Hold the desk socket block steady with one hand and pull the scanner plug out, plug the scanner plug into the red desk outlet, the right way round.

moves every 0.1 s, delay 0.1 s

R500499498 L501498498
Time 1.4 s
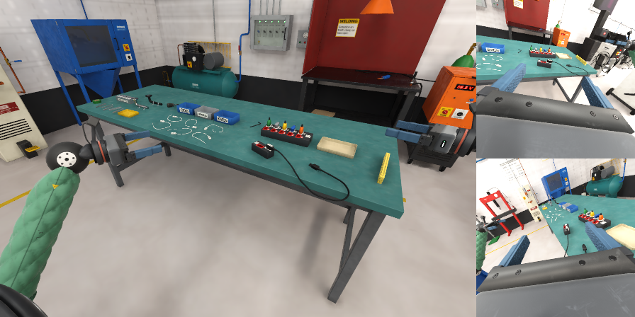C534 R610567393431507572572511568110e661636252 L433580397581507559559499419110e358661276

R496500503499500499500 L505499504498500500500
R490502511497500497500 L513500512494501500500
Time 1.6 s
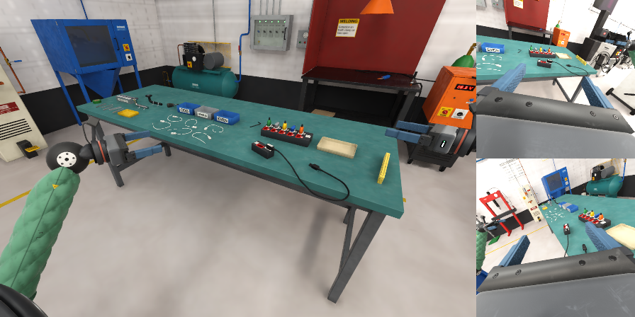C534 R610567393431508572572511568110e661636252 L433580397581507559559499419110e358661276

R481505522495500495500 L523502522489501500500
R472509531493500493460 L532504531484501500460
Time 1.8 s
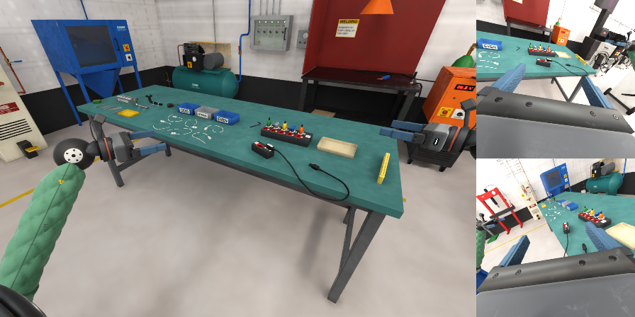C534 R607568397431512572573511568110e661634254 L437580401581511557558494419110e356659280

R469511534492501491460 L535505536482501500460
R468511535492501490460 L537504537481500501460
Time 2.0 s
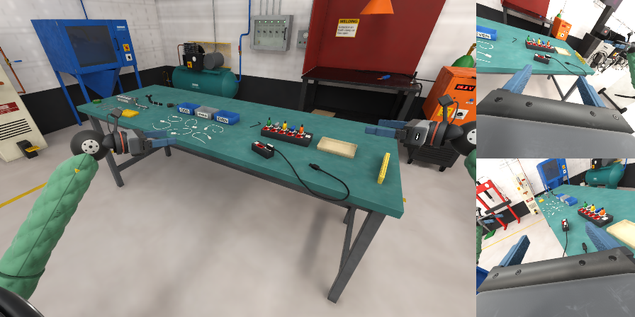C534 R600570404432519571573511567099e660631261 L444582408582518555557484420078e353652289

R469511533492500491460 L537504535482499501460
R469511532492500491472 L537504533482499501460e503468556
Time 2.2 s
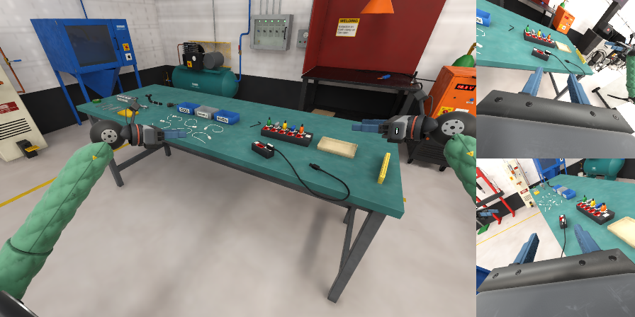C534 R593573412434528570574509567059e659626269 L452583416582525552557473423039e350644300

R470511531492501491500 L536505532483499501470e505465554
R473511529493501492500 L533505530484498502500e507467549
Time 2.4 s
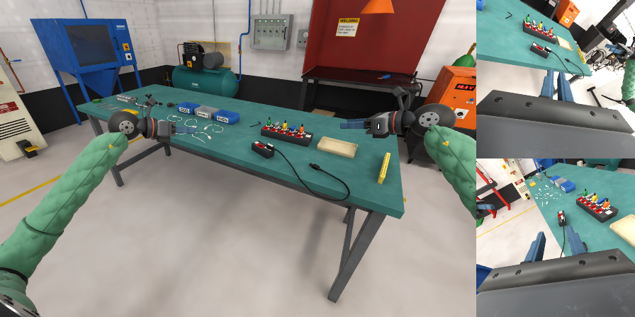C534 R586576419436537567575508566042e656622277 L460585424581533548558463428000e350637311

R474511528493500492500 L531505529484497502500
R474511527493500492500 L531505529485497501500e535496547
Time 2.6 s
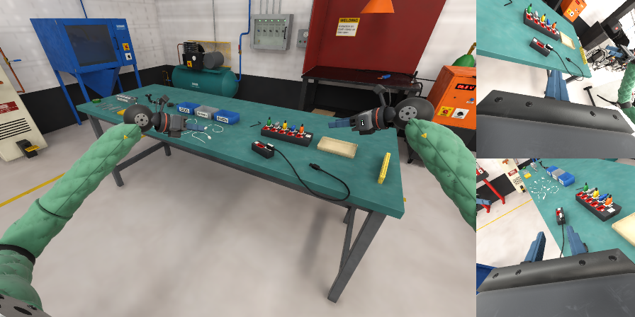C534 R579580427439546565575507565042e651616288 L468587432580541545560453435000e352627326

R473512528493501492500 L533506530485497502500e546504547
R473514530492501492500 L535508531484497502500e548501546
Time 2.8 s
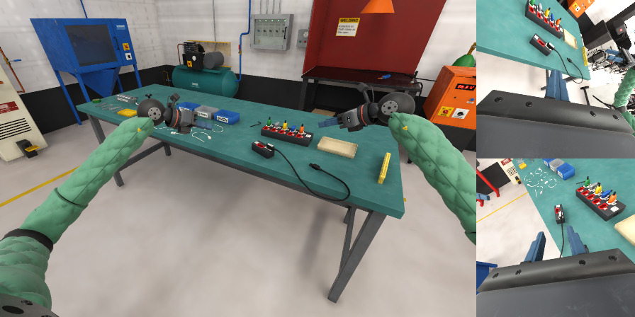C534 R573583433442553562576506565042e647612295 L475589439578547541562447442000e361628335

R471515532492500492500 L538508533482496503500e550496547
R470517532492500491500 L538511533482495503500
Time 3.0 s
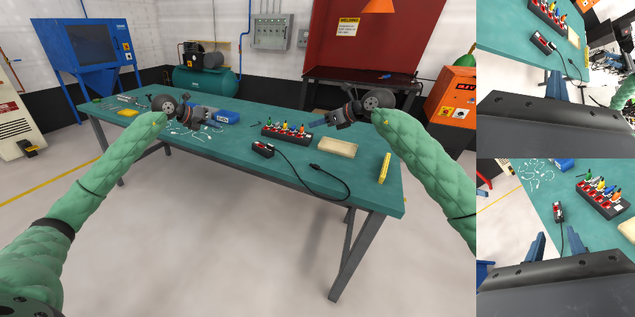C534 R566587440446560559576506565042e641608303 L483592447576553536564441451000e370627344

R470518532492500491500 L539512533483494504500
R470519531492500491500e458481540 L537513533483494504500
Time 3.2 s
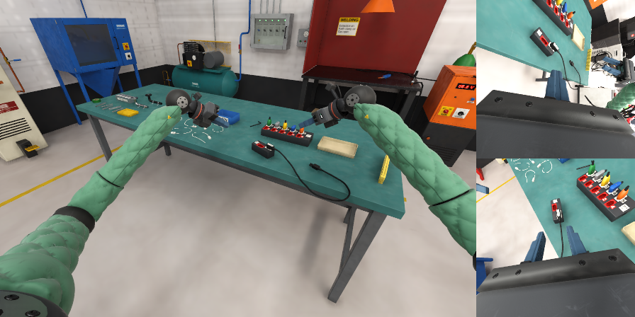C534 R561590446449566556576505564042e638605307 L489594452574558533567437460000e375626349

R471521530492501491500e455483538 L537514532483494504500
R472523529492501491500 L538517531483493505500
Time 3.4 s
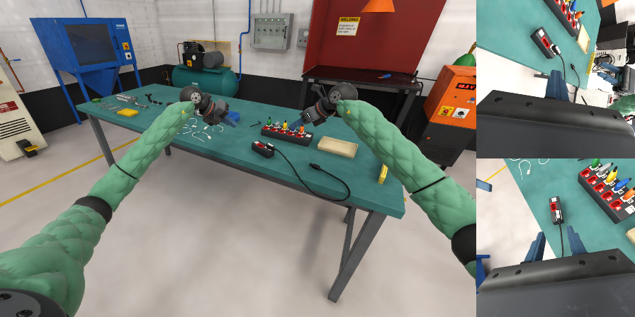C534 R554595453453572551576504564042e630601314 L496597460571564528570435471000e385624357

R474525529491500491500 L538520529484492505500
R476529527491500491500 L536524527485492505500
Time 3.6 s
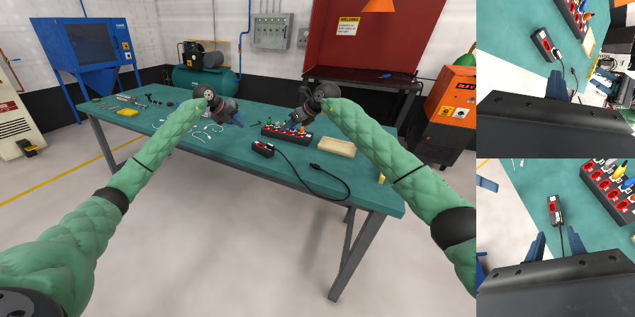C534 R548600459458578546577503564042e622597321 L505602467568570523574434483000e396621364

R477532523492500491500 L534528524485492506500
R482531518494500492500 L529528518486493506500
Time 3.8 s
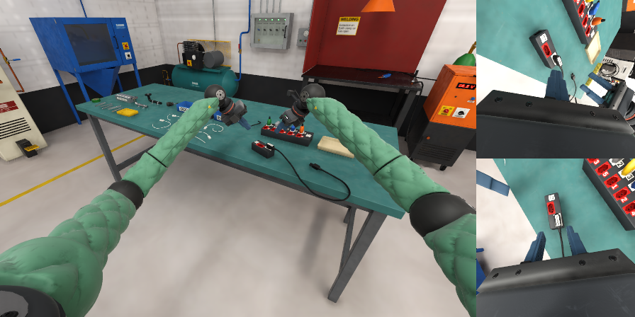C534 R543607465464584540577502564042e612592327 L512608473564575518577436495000e406619369

R488528513495500493500 L523527511489494505500e542497511
R494523507496500495500 L516523505492495504500
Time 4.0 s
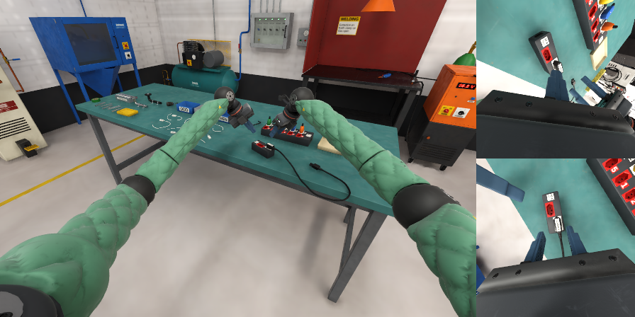C534 R539615469469588536577501564042e603590331 L517615477560579513579439506000e415616372

R496517503497500496500 L510518501494496503500
R498509500498501498500 L505509500497497502500
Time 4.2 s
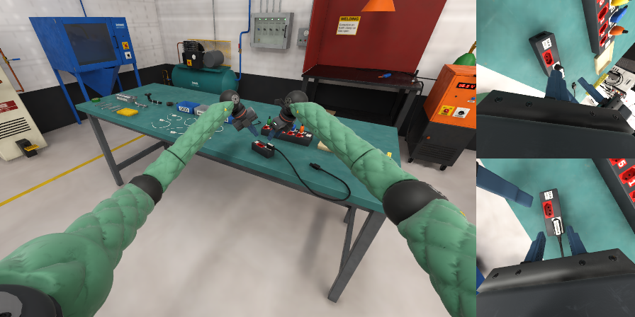C534 R538620471472590533577500564042e598589333 L520620478557581510580442512000e421617373

hold
R500499498500500500500
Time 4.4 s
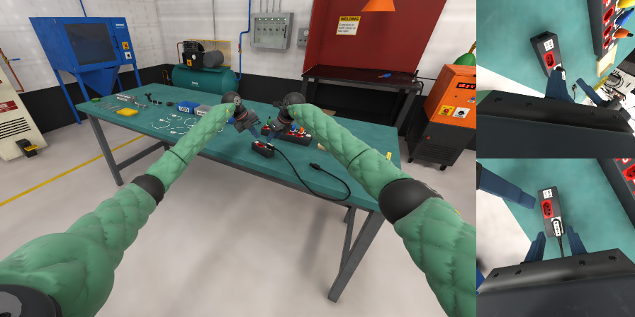C534 R537621471473591532577500564042e596588334 L521622478556582510581443514000e422617373

hold
hold
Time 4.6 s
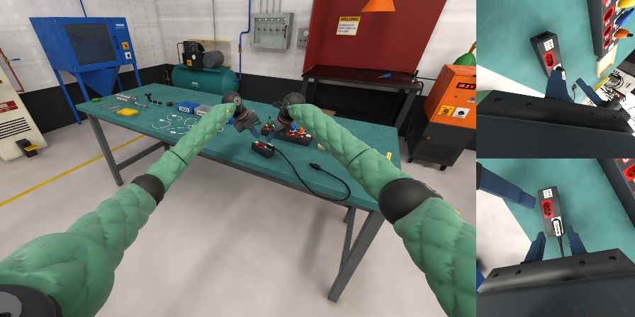C534 R537622471473591532577500564042e596588334 L521622478556582510581443514000e422617374

hold
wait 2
R501496497 L501497498
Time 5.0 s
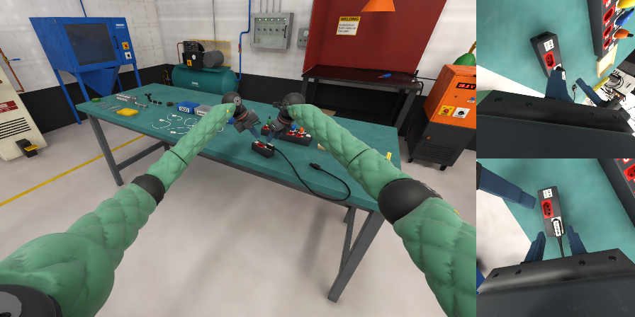C534 R537622471473591532577500564042e596588334 L521622478556582510581443514000e422617374

R501495497 L501496497
R501496497
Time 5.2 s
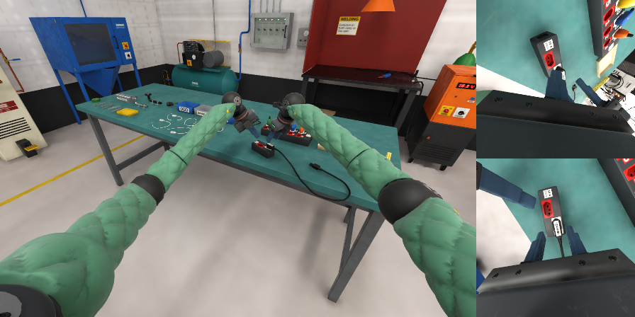C534 R537621471473591532577500564042e596588334 L521622478556582510581443514000e422617374

hold
hold
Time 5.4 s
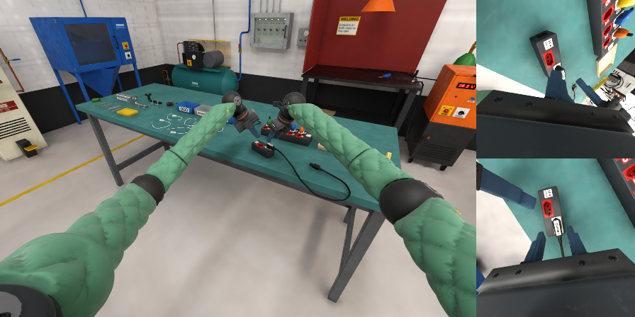C534 R537621471473591532577500564042e596588334 L521621478556582510581443514000e422617374

hold
R501504500 L512504502
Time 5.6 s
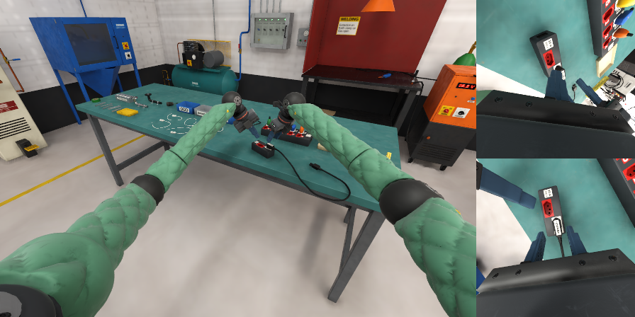C534 R537621471473591532577500564042e596588334 L521621478556582510581443514000e422617374

R501511501500500500492 L522510506
R501515501 L526516506500501499500
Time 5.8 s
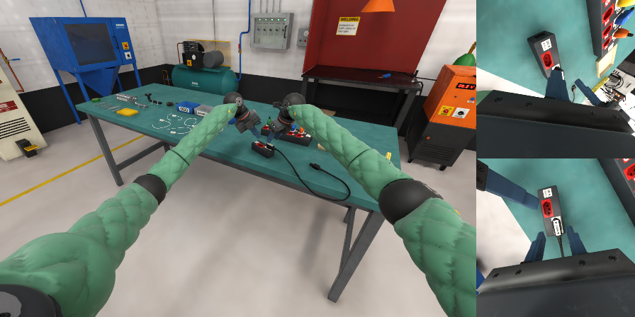C534 R538623471473591532577500564042e596589334 L525623479556582510581443514000e424617374

R500514500 L521518505
R498513500501501500500 L515517502
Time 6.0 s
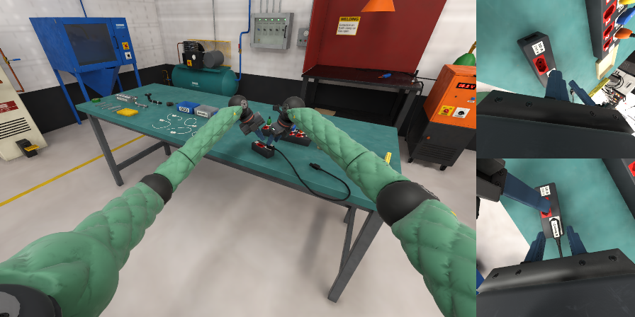C534 R538627472473591532577500564034e595590334 L529627481557582509581442513000e428617375

R498512500 L507514501
R499510499 L502512499
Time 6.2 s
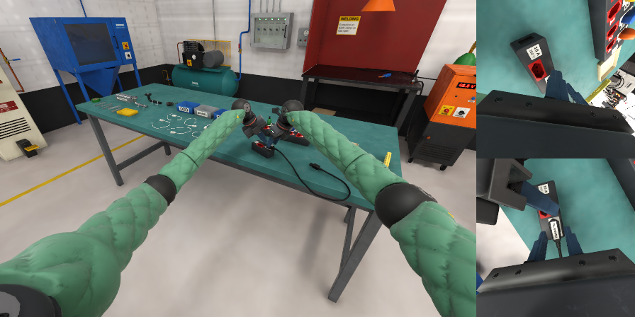C534 R537630472473591533578500563034e594591334 L532631481557582509581442513000e431618374

R500506499 L501512499
R501502499 L501512499
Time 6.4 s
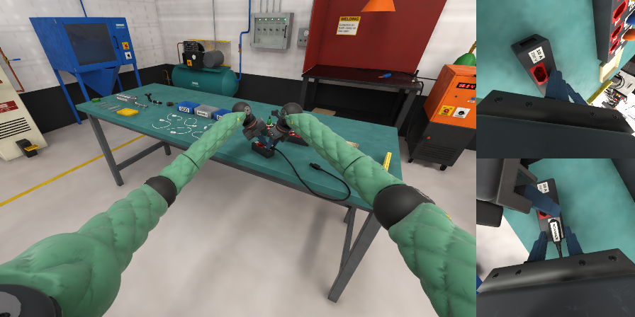C534 R537632472473591533578500563034e594593334 L532633482557581509580442513000e432619374

L501517499
L501518499
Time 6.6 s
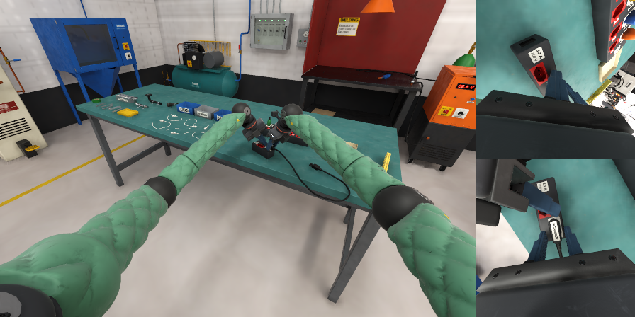C534 R537633473473590533578500563034e593593335 L532634483558581510580441513000e432619375

hold
R501500500 L502519499
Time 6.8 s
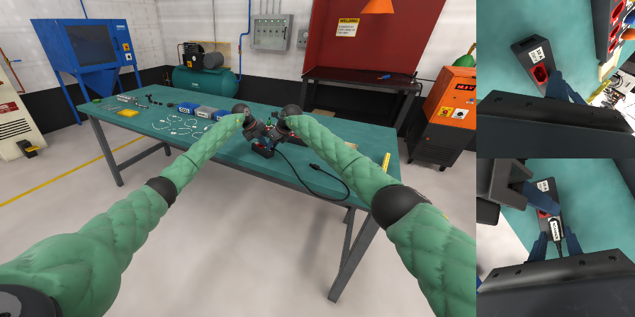C534 R537633474473590533577500563034e593593336 L532634483559580510579441513000e432620376

hold
hold
hold
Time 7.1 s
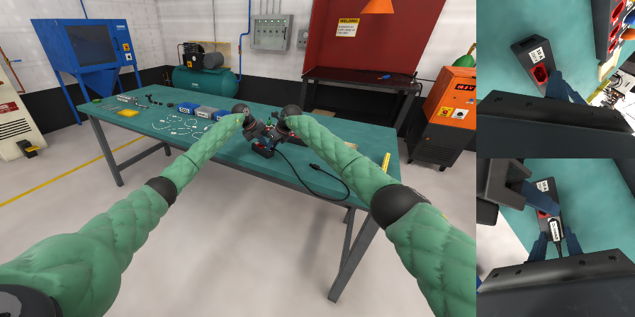C534 R537633474473590533578500563034e592593336 L532634484559580510579440513000e433619376

hold
R501499500
hold
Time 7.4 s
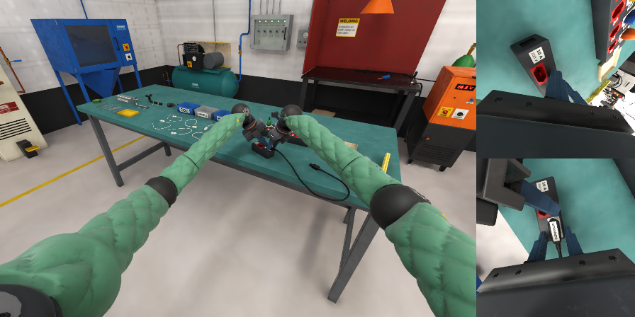C534 R537633474473590533578500563034e592593336 L532634484559580509579440513000e433619376

hold
hold
R501498500
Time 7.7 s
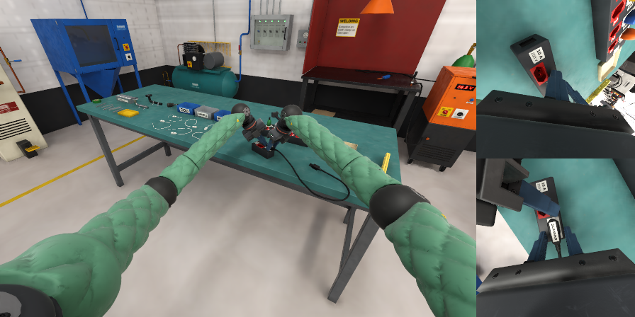C534 R537633475473590533578500563034e592593336 L532634484559580509579440513000e433619376

R501498501500500500466
hold
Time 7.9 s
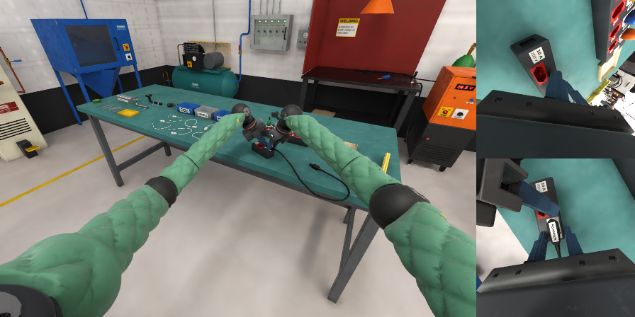C534 R538633475473590533578500563034e592593337 L532634484559580509579440513000e433619376

hold
hold
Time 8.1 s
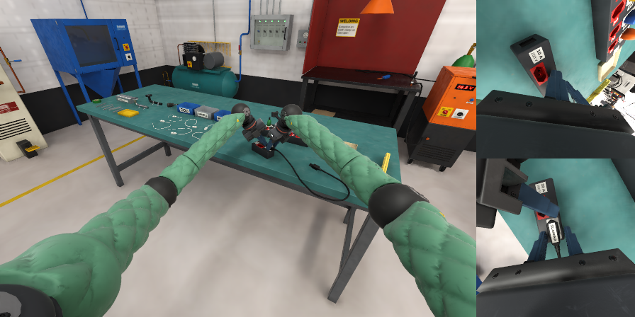C534 R537633475473591533578500563024e591592337 L532634484559580509579440513000e433619376

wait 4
R501497499
R501495499
R501492499
